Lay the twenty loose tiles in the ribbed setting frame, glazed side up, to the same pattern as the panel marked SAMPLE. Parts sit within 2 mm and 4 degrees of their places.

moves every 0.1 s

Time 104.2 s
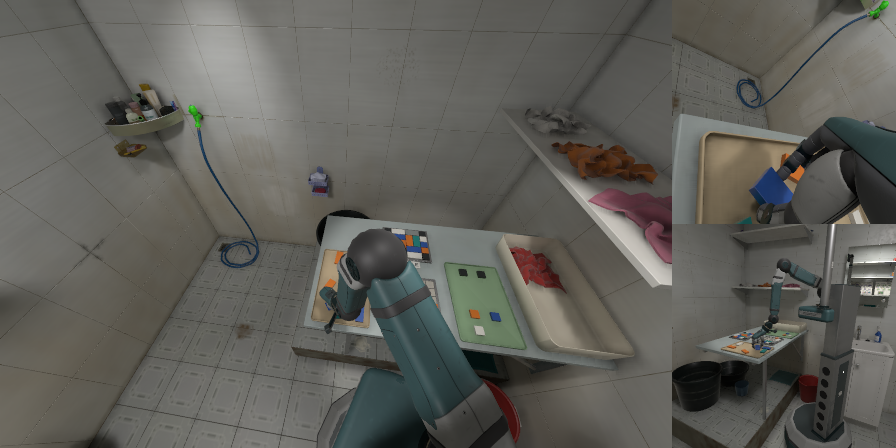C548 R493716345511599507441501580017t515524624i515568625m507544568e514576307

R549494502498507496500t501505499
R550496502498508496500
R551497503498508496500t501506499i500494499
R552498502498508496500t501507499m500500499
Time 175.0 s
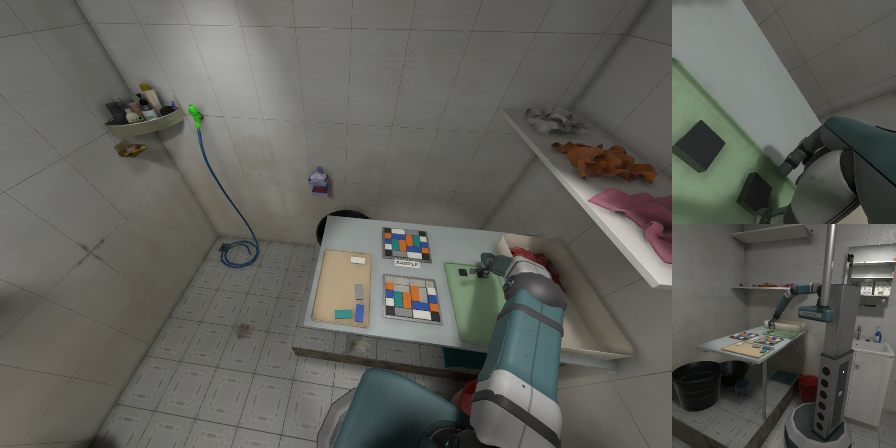C548 R663720383529596492530499595024t515519624i515574625m506543574e600612306

R499508499500498498500
R498515499499496497500t500505500i500496500
R498514499499497497500
R499509500t500505500i500496500
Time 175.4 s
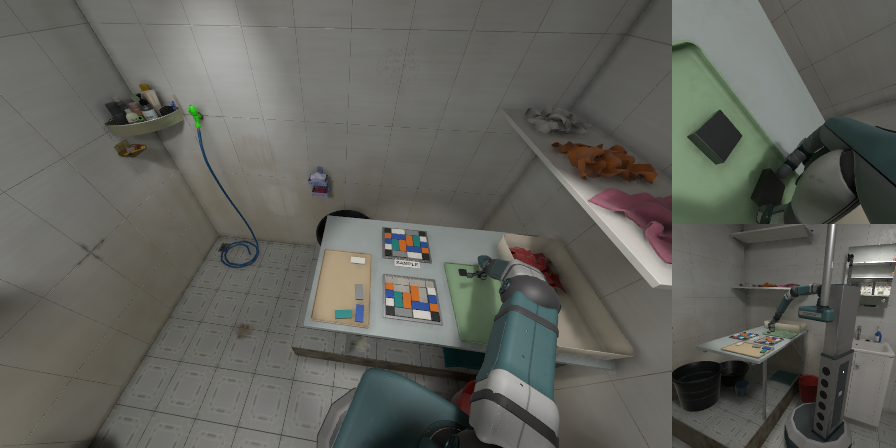C548 R662725383532594493526499596019t515523624i516571625m506543574e600616306

Rt500504500i500496500
Rt500504500i499496500
Rt501500500i499500500
Rt501503499i501496499m500500499
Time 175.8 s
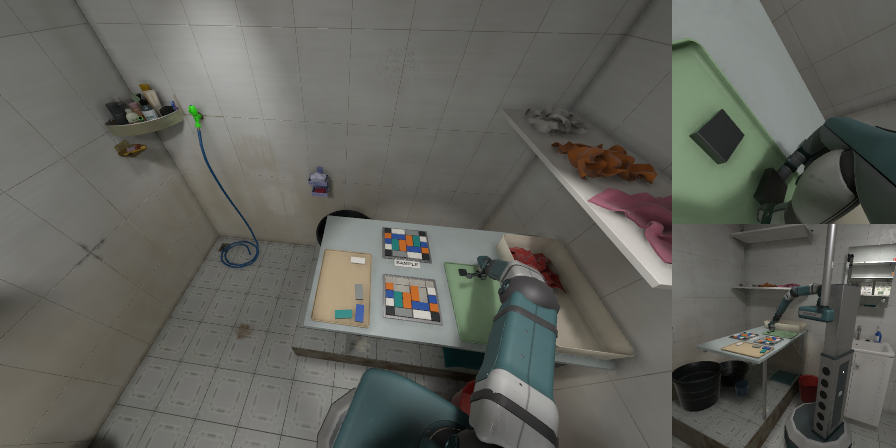C548 R662725383532594493526498596018t515524624i515570626m506543574e600617306

R500501500500501501500t501505499i501495499m500500497
R500501500501503503500t501506499i501493499
R501500500502506505500t501506499i500494499m500500497
R501500500503509507500m500500497
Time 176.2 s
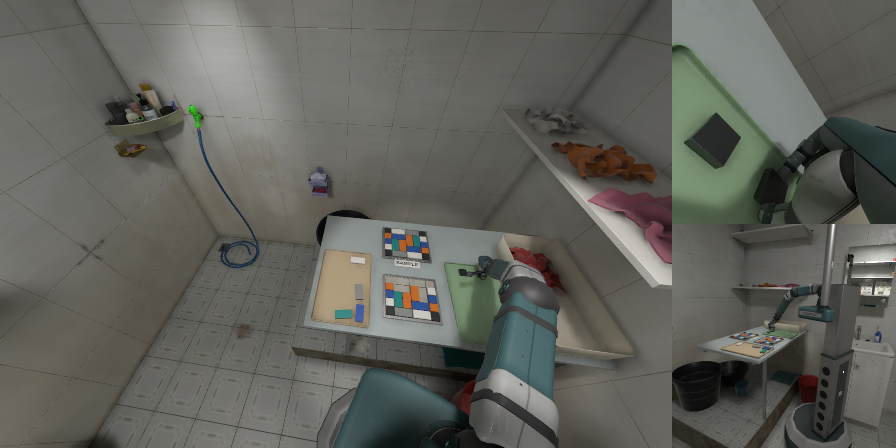C548 R662725383527596493533498595016t514525624i515569625m506543571e600617306

R502500500504512509500t501505499i500496499m500500497
R502500499504513510500t501504499i500497499m500500497
R502500499504513509500
R502500500505513509500
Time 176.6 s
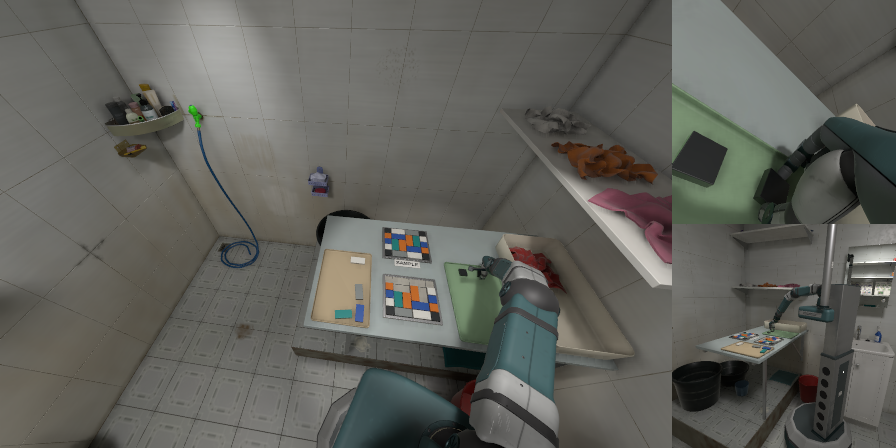C548 R663725383512599495550498586016t514525624i515569625m507543567e601618305

R502500500505513508500
R502500499506513508500
R502500499506513508500
R501500499505511506500
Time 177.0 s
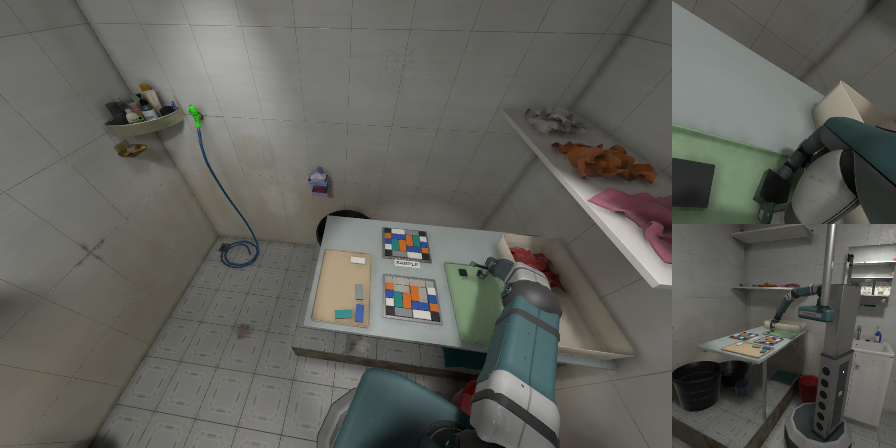C548 R663725383500600502566498575016t515525624i515569625m507543567e602619304

R501499499504508504500
R500493499502505502500
R499487500501502501500
R492483500500499501500
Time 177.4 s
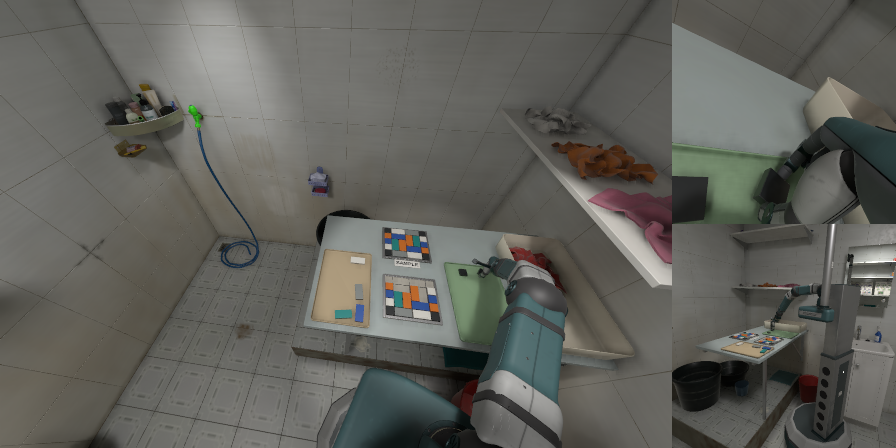C548 R663723382497600506571498571016t515525624i515569625m507543567e602615304

R483482499499498501500
R470484499498497502500
R458487498498496502500
R451491498497495502500
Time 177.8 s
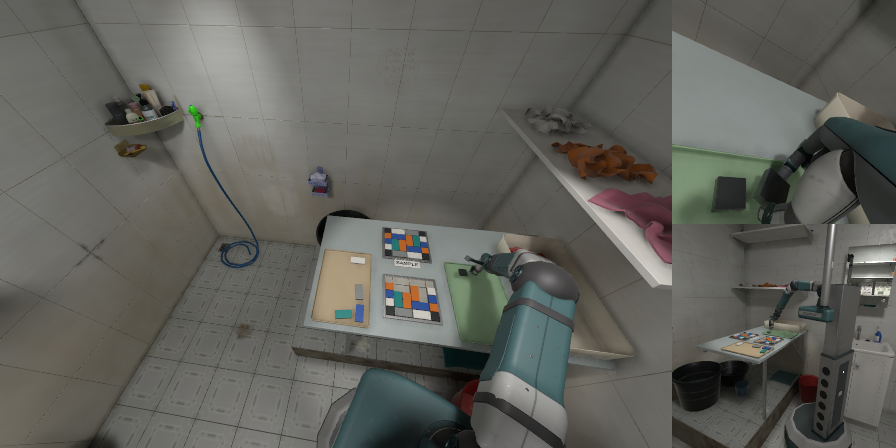C548 R648715382494600504567501574016t515525624i515569625m507543567e598602306

R448494498497494503500
R448496498497494503500
R447497498497494503500i501495499
R447498498497493503500t500505499i501494499
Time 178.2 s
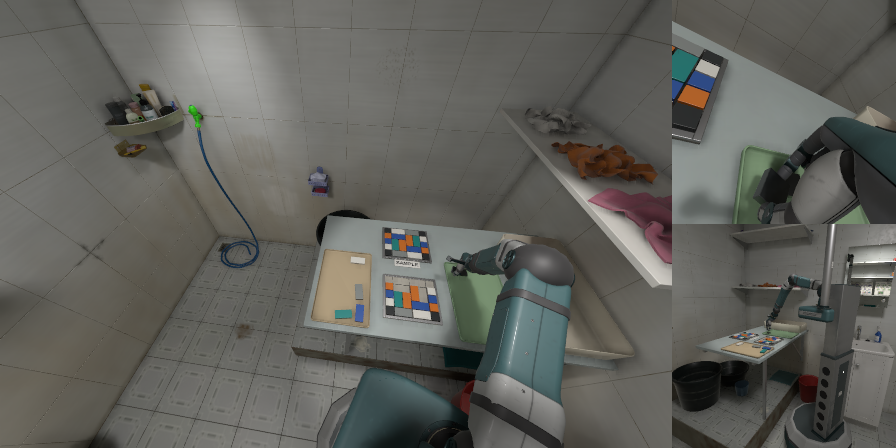C548 R626714381490600499560506580016t515525624i515569625m507543567e590591309

R447498499496493503500m500501499
R446499499496492503500i501495499
R446500499497492502500
R446501499497492502500i501494499m500500499
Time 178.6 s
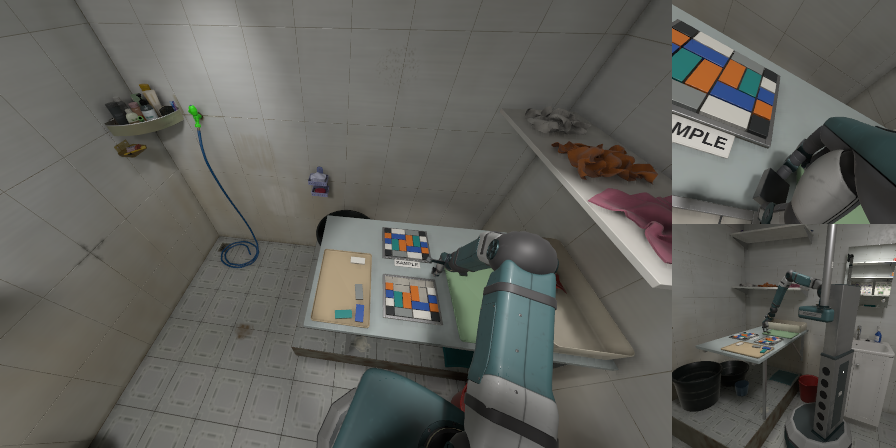C548 R603714380488599493550512586017t515525624i515569625m507544566e580585312

R446502498496492502500
R446502498496492502500
R446502499497492502500
R446503499497492502500
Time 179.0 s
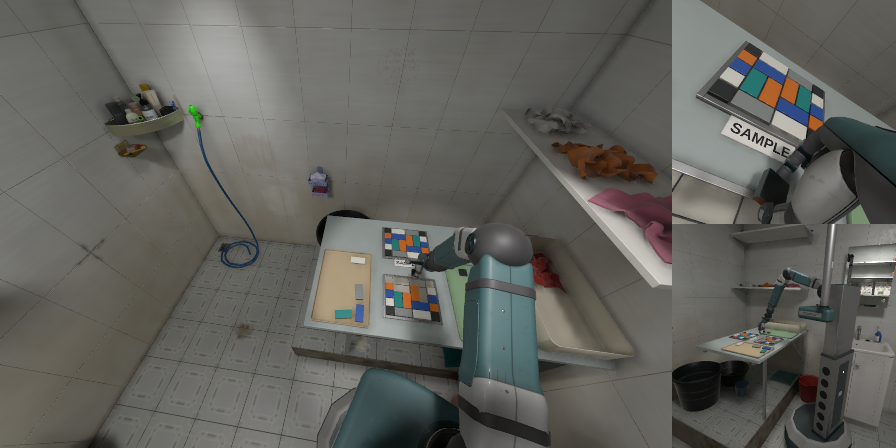C548 R580715379486598487538517591017t515525624i515569625m507544566e570582315

R447504499496491502500
R450505499497491501500
R454507498497492501500
R464508498497494501500
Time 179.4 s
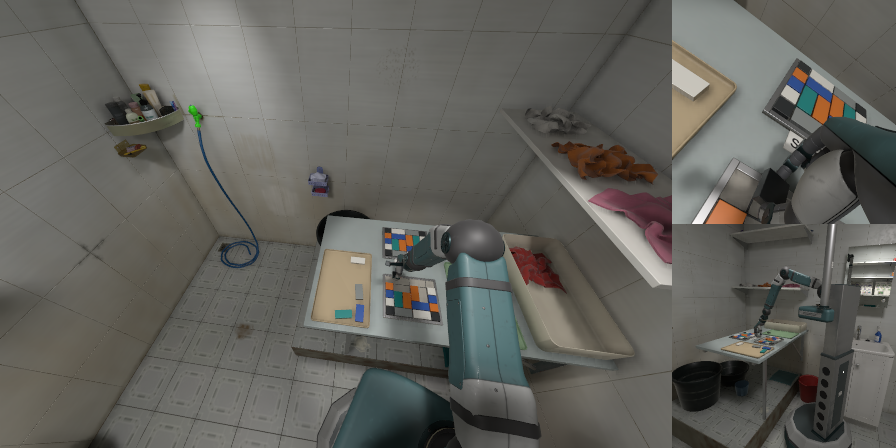C548 R561717378487597480526523594017t515525624i515569625m507544566e559583317

R475507499498496501500i501496499
R487504500t499504500
Ri500497500m500500501
R499500500t500504500m500500502
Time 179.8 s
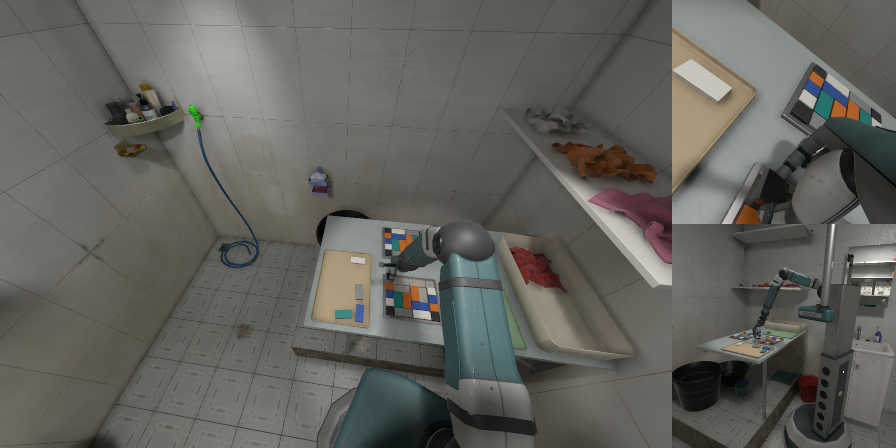C548 R556719378487597479524524594017t514525624i516569625m507544566e555584318

hold
R499501500501500500500t501503499i500496499
R500503500505501500500
R501505499508502500500
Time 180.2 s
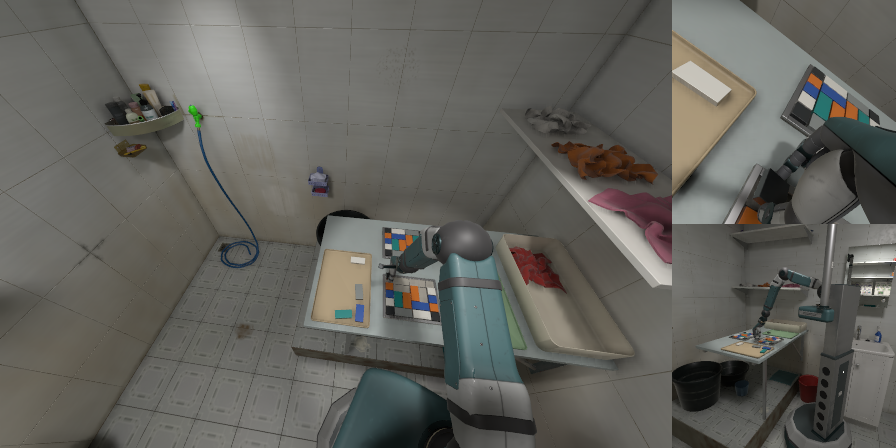C548 R556720378487598484525519595017t514525624i515569625m507544567e555584318

R501507498506501500500
R501508499
R500507500
R500505500
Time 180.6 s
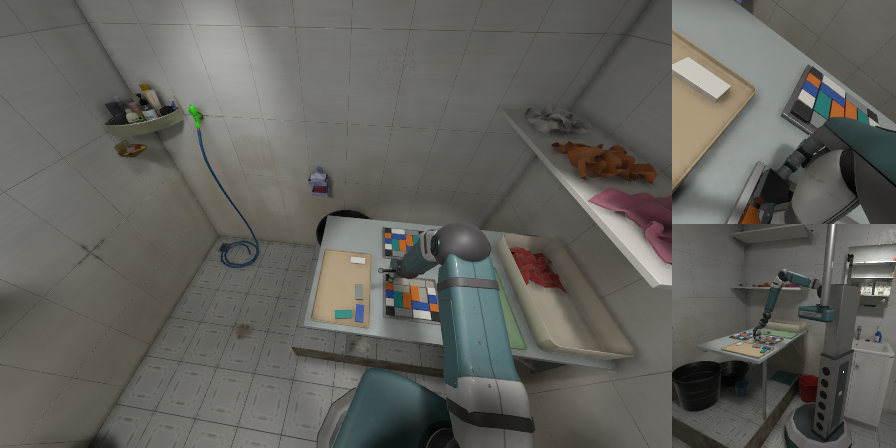C548 R556723378487598487526516595017t514525624i515569625m507544567e555587319

R502502501
R503500501
R503500501
R502500501500500500500t500503500i500497500
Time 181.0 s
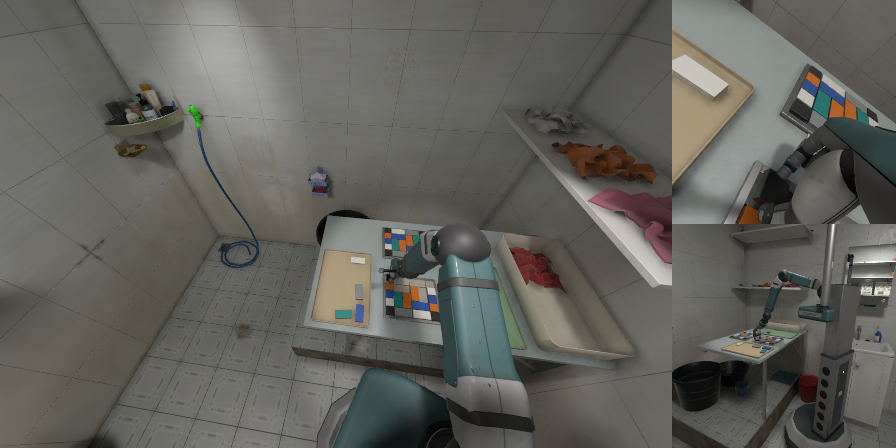C548 R557723378487598487526516595017t514524624i515569625m507544567e556587319

Rt500501500i500499500
Rt500499500i500501500
Rt500497500i500504500
hold
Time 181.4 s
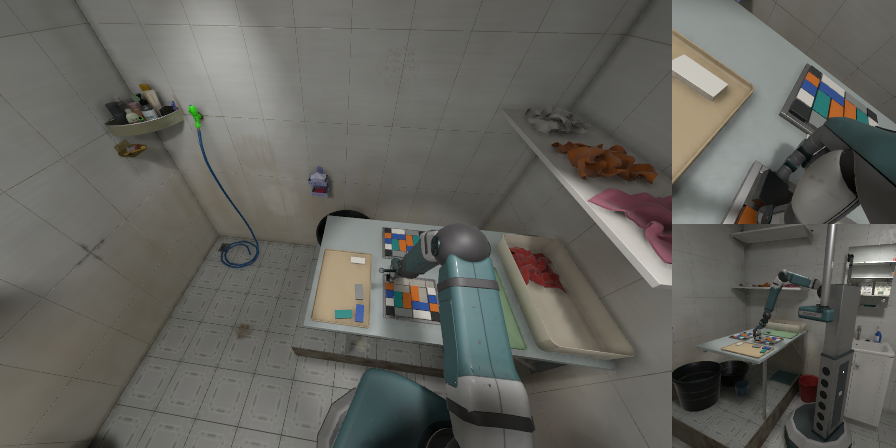C548 R557723378487598487526516595020t514522624i515570625m507544567e556587319

hold
Ri500502500
hold
Rm500500503
Rt501499500m500499505
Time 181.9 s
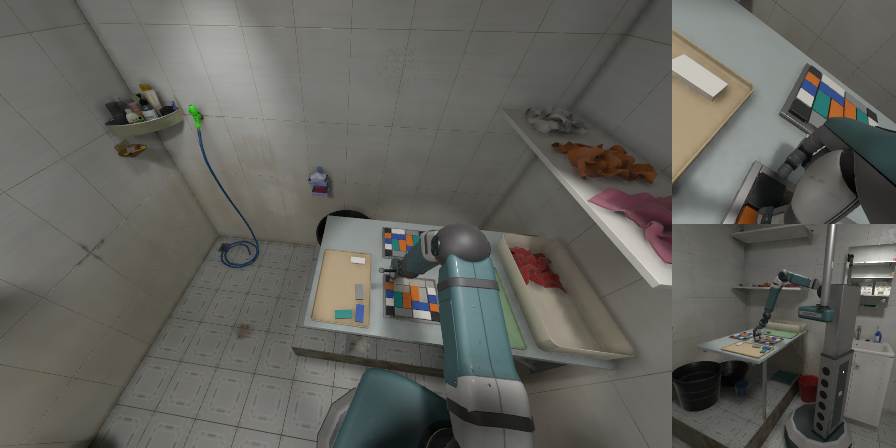C548 R557723378487598487526516595023t514521624i515573625m507544568e556587319

Ri500501500m500499505
Rm500500504
hold
R500498500t500498500i500502500
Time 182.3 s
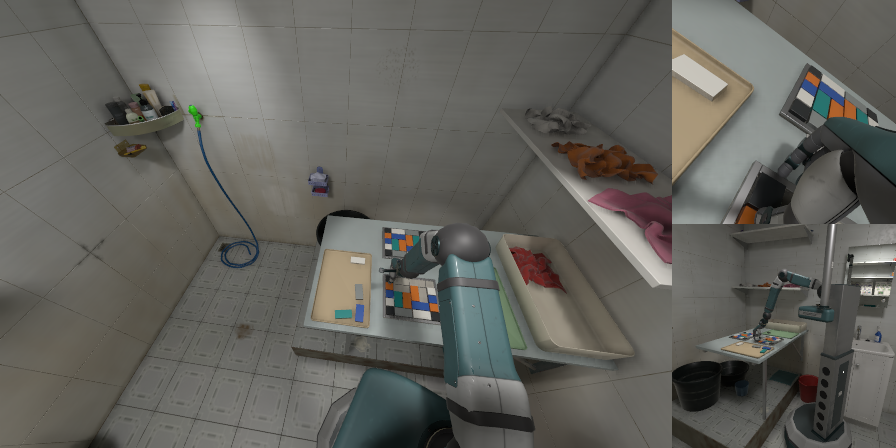C548 R557723378487598487526516595024t515520624i515574625m507544574e556587319

R500494500i500502500
R500489499t500498500
R497489496500497499500
R493492493500493497500
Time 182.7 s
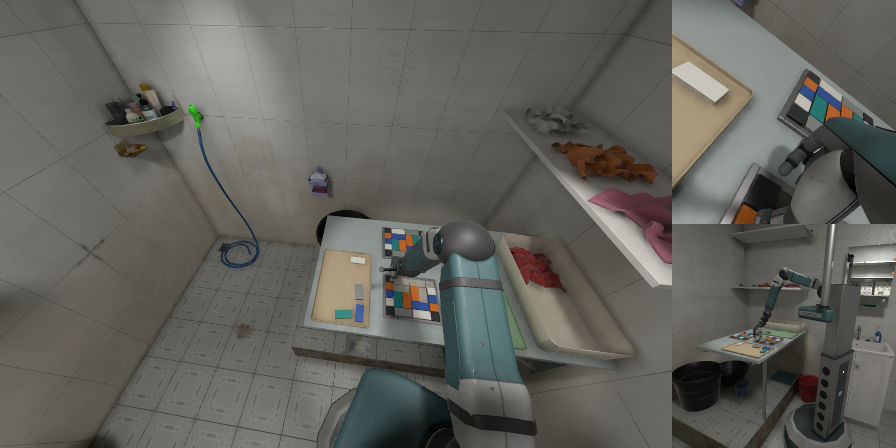C548 R556719377489599487523515596026t515518624i515575625m507544574e555584318

R488493490501489495500
R485494487501486494500
R484494486501485493500
R483495485502484493500
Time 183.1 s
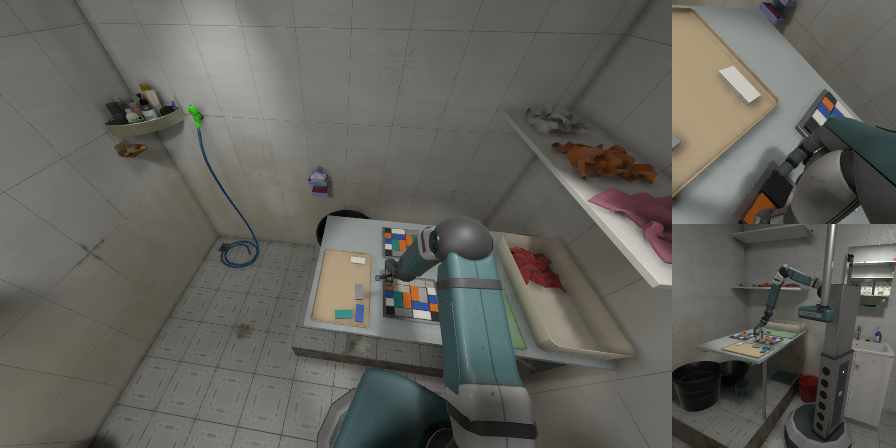C548 R551717372501599488504512599027t515518624i515576625m507544574e552580317

R482496485502484493500
R482497485502484493500
R483498485503484493500
R483498485503485493500
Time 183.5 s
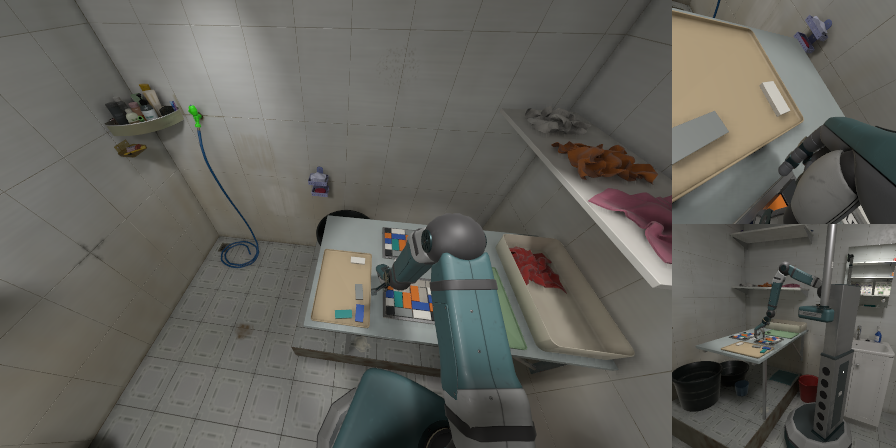C548 R544715365514599494481509598027t515518624i515576625m507544574e547576315

R483499485503485493500
R483500484504485493500
R484500484504485493500
R484500485505485493500
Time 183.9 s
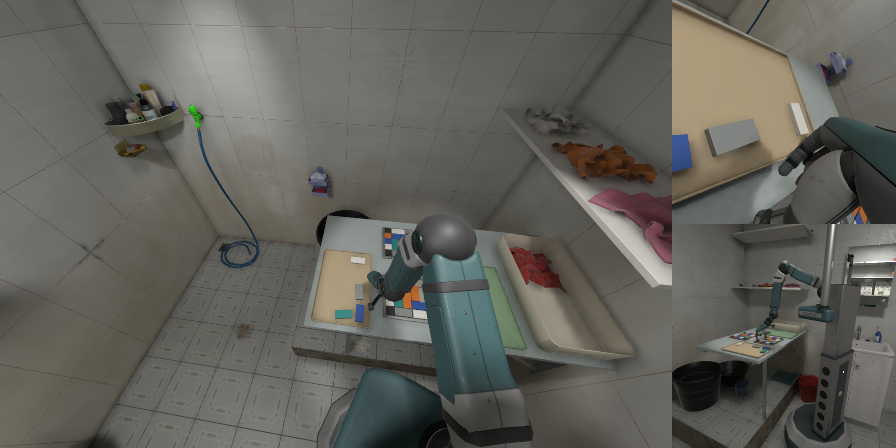C548 R538715359525597504460506591027t515518624i515576625m507544574e542575314

R484501485506485493500
R484502485506485493500
R485502485506486493500
R486503484507486493500
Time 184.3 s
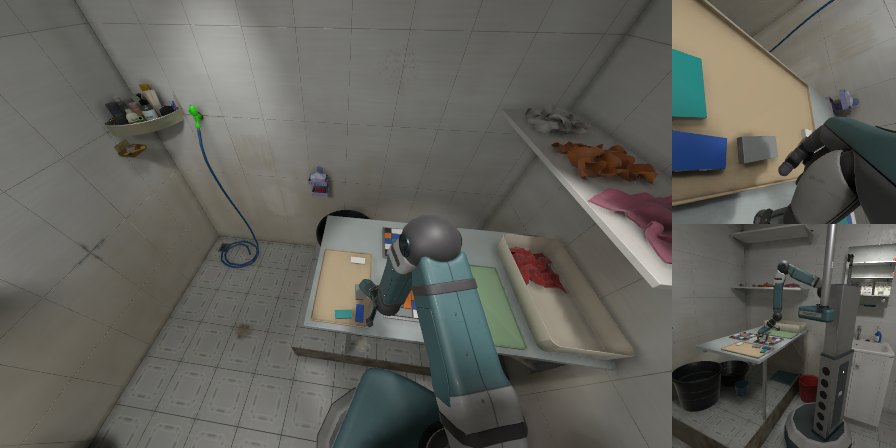C548 R531715354532593519441504581027t515518624i515576625m507544574e536576314

R486503484508486493500
R486504485508486493500
R487504486509487493500
R488505486510487494500
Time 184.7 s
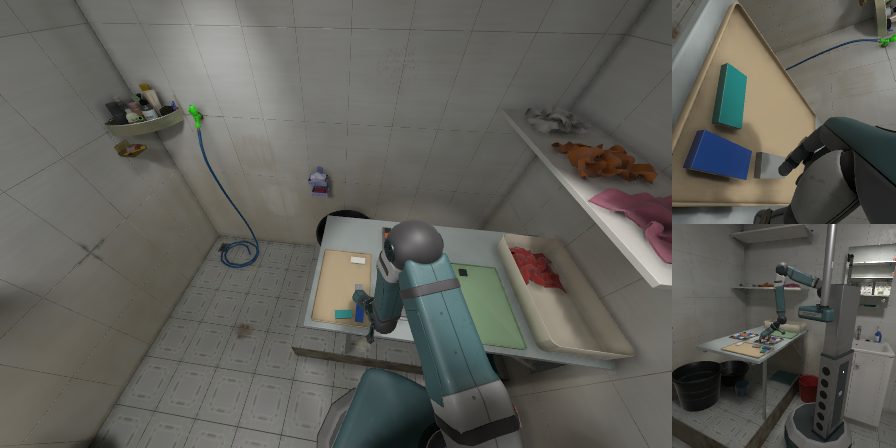C548 R526717348536585538426501567027t515518624i515576625m507544574e531580315

R488505487510488494500
R489506486510488494500
R490507487511489494500
R491507489511490495500
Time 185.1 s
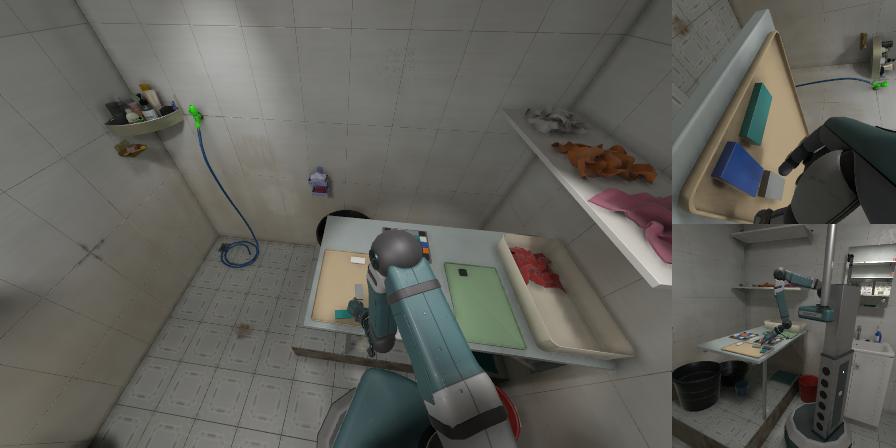C548 R521719343535575557416499554027t515518624i515576625m507544574e525589317

R493506492508493496500
R496505494506495497500
R498503497
R499501499
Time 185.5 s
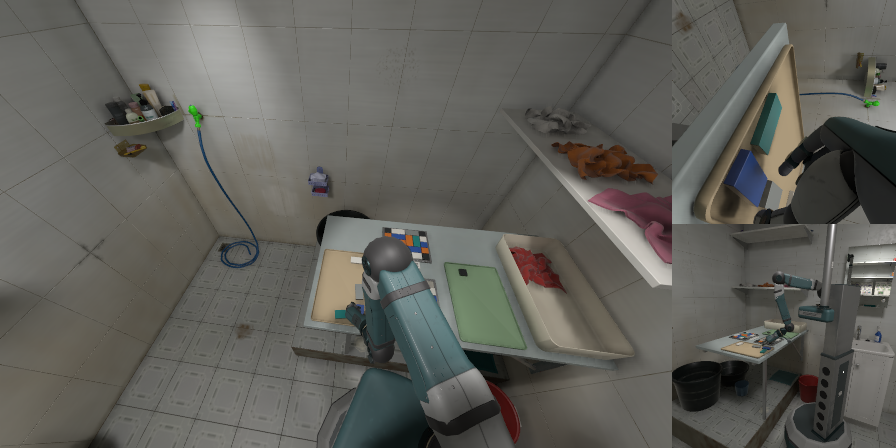C548 R520720342534569564412498548027t515518624i515576625m507544574e522596318

hold
hold
R500507501
R500514502t500506500i500495500
R500513502
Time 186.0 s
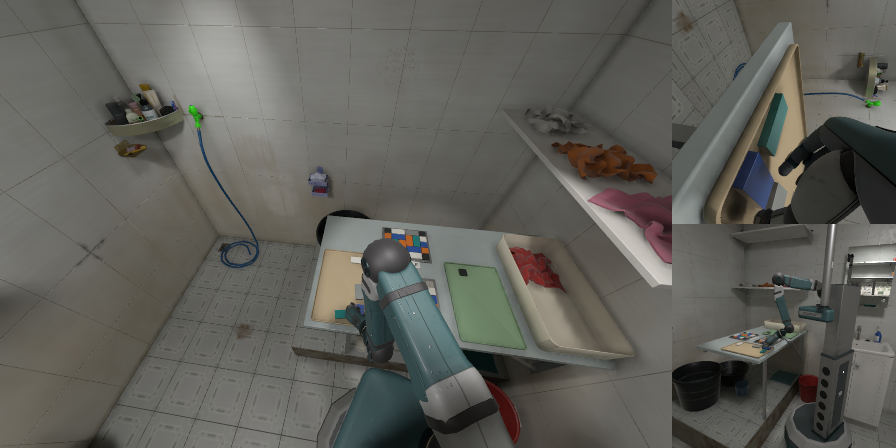C548 R520723342534569564412498548025t515519624i515575625m507544574e521599319

R500509500i500495500
Rt500505500i500495500
Rt501501500i500498500
Rt501505499i501494499m500500498
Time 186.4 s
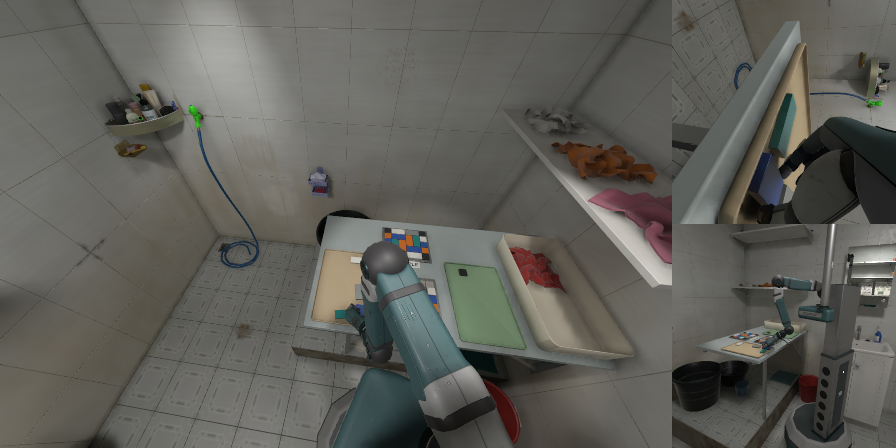C548 R520726342534569564412498548019t514523625i515571626m507544574e521602319

Rm500500497
R500499500t501507499i501493499m500500497
R500493500m500500497
R499486501m500500497
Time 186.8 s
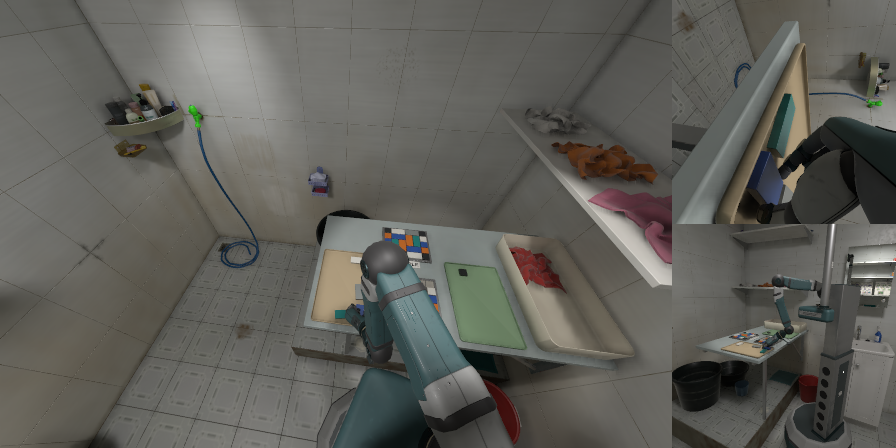C548 R520725342534569564412498548018t515524624i516570626m507544571e521600319

R496485505499500501500m500500497
R491488510498500501500m500500497
R485491518496500502500
R481493524495501503500m500500498
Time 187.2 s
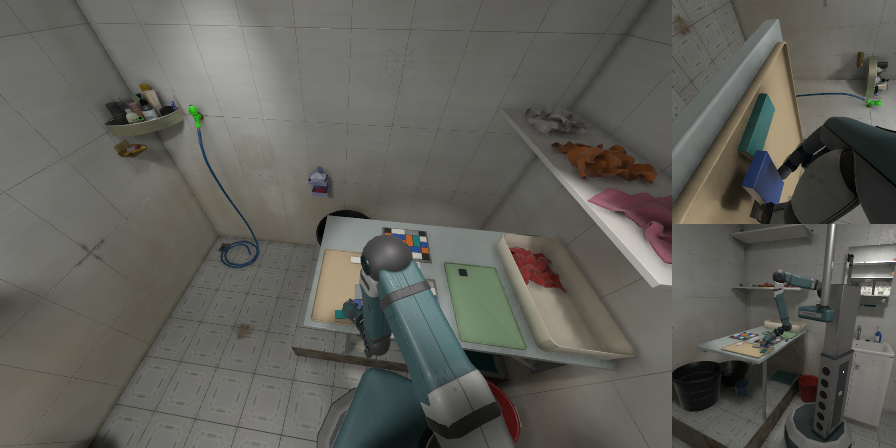C548 R516719347533572562412498548018t515524625i515570626m507544567e520592317

R480498525495501503500
R480502522495501503500
R484504518496501502500
R489505512497501502500
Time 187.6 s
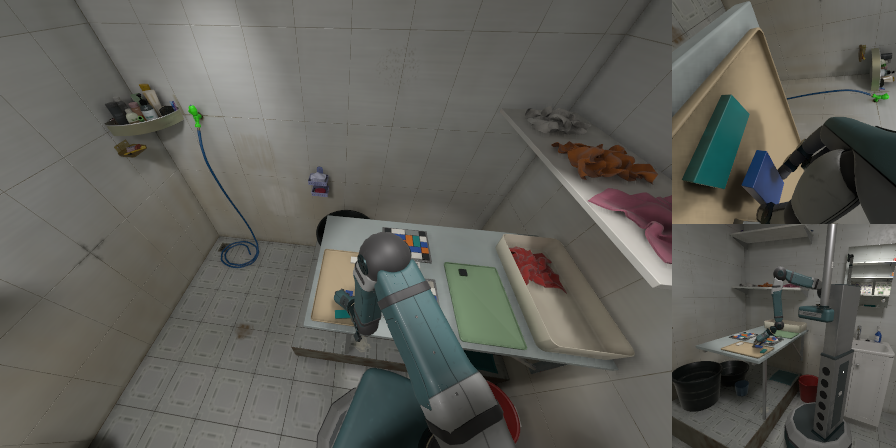C548 R508720356531577556413498550018t515524625i515570626m507544566e519589315

R494509505
R497512501
R499511500
R500507500
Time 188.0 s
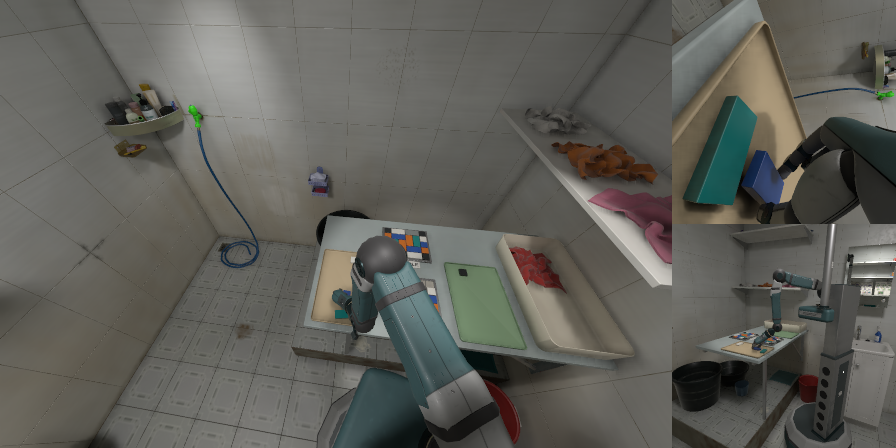C548 R507725358530578555413498550018t515524625i515570626m507544566e518593316

R500503500497502502500
R500500500494505504500
R500499501491508506500
R501499502489510507500
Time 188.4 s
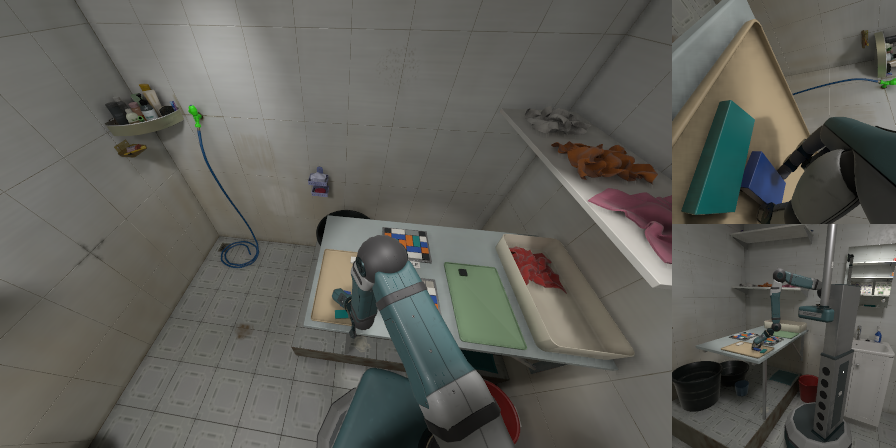C548 R506725358529584546417498556018t515524624i515570626m507544566e518592316

R501499503489511508500
R501499502490512508500
R501499502491512508500
R501499502491512508500
